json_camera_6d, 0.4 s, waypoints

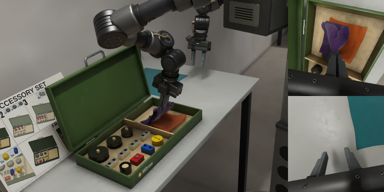R 279 -169 1812, -6 96 27, -80 -20 56, 44. L 77 33 1415, -15 79 59, 81 45 -39, 3. Base. Camera 795, -9 -88 -46
{"right": {"position": [0.279, -0.169, 1.812], "rotation": [-0.591, 0.189, -0.784, -0.805, -0.205, 0.557], "gripper": 0.044}, "left": {"position": [0.077, 0.033, 1.415], "rotation": [0.573, -0.419, 0.704, 0.805, 0.448, -0.388], "gripper": 0.003}, "base": [0.000, 0.000, 0.000]}

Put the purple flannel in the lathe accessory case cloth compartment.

{"right": {"position": [0.279, -0.169, 1.811], "rotation": [-0.591, 0.189, -0.784, -0.804, -0.205, 0.557], "gripper": 0.044}, "left": {"position": [0.094, 0.059, 1.412], "rotation": [0.573, -0.419, 0.704, 0.805, 0.450, -0.387], "gripper": 0.000}, "base": [0.000, 0.000, 0.000]}
